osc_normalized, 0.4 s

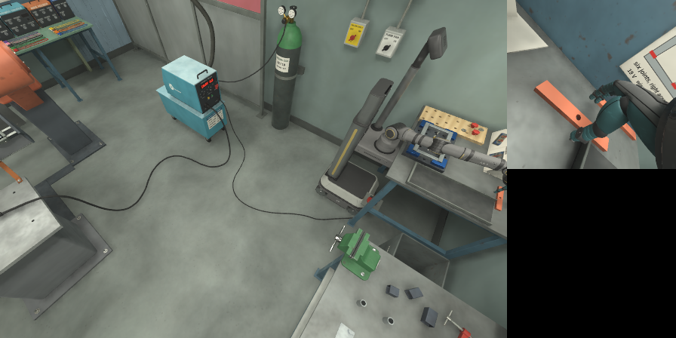R 713 -87 221, 5 0 -100, 100 3 5, 68, tips 13 0 105, 17 79 106, 3 81 105. Base. Camera -41 -1404 1325, -36 43 -83, 78 63 -2

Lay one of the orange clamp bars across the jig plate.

[0.003, -0.002, -0.011, 0.000, 0.000, 0.000, -0.16, -0.001, 0.025, 0.001, -0.001, -0.034, 0.000, 0.000, -0.041, 0.001, 0.000, 0.000, 0.000]
